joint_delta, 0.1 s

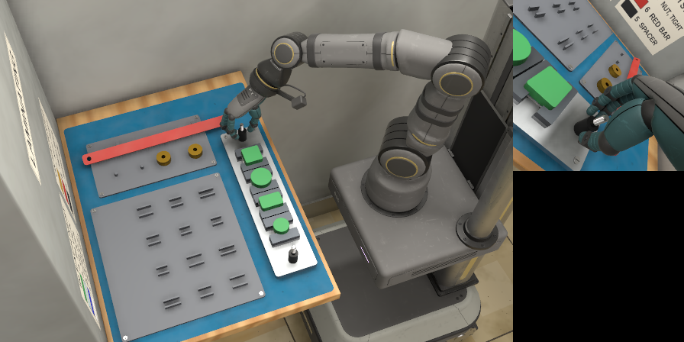R joints 39 -17 -1 127 33 45 -58, 365 -153 860, 0 0 -100, 100 0 0, 23, tips 12 22 104, 21 57 106, 5 57 105. Torso joints 338. Base. Camera 614 655 1980, -18 -52 -83, -94 33 0

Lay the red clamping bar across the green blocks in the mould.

R502497502490494511509501t500500500i500500500m500500500 B500500500
